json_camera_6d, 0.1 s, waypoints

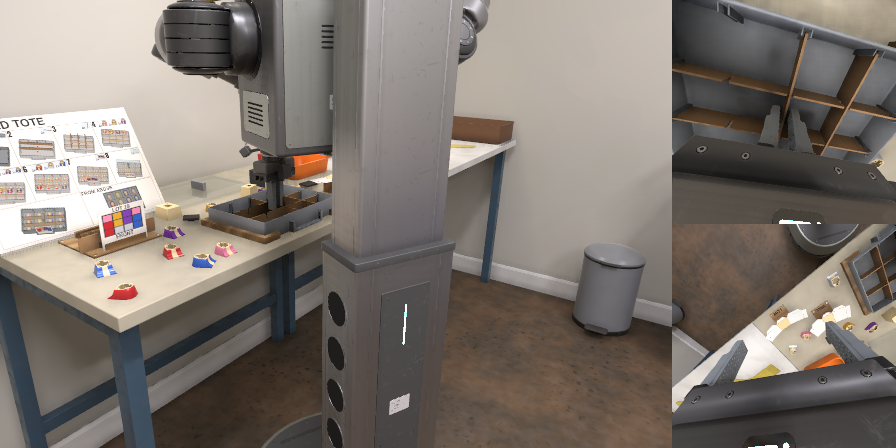R 169 -384 1428, -1 94 33, -87 15 -47, 110. L -159 -52 1309, -1 94 33, 58 -26 77, 13. Base. Camera 425, 1 -94 -33
{"right": {"position": [0.169, -0.384, 1.428], "rotation": [0.498, 0.294, -0.816, -0.867, 0.155, -0.473], "gripper": 0.110}, "left": {"position": [-0.159, -0.052, 1.309], "rotation": [-0.814, -0.202, 0.545, 0.581, -0.261, 0.771], "gripper": 0.013}, "base": [0.000, 0.000, 0.000]}

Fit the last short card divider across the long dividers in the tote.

{"right": {"position": [0.168, -0.384, 1.427], "rotation": [0.498, 0.294, -0.816, -0.867, 0.155, -0.473], "gripper": 0.110}, "left": {"position": [-0.159, -0.065, 1.305], "rotation": [-0.806, -0.205, 0.555, 0.592, -0.258, 0.764], "gripper": 0.013}, "base": [0.000, 0.000, 0.000]}
